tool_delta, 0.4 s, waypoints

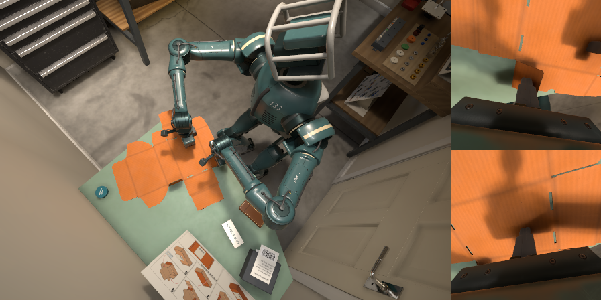R -100 966 377, 2 100 -6, -42 6 91, 0. L 38 939 300, -5 100 7, -40 -9 91, 0. Base. Camera 981, 8 94 34, 100 -8 0

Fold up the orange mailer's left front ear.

R500500514500499500501 L500509521509500500501 B500500500
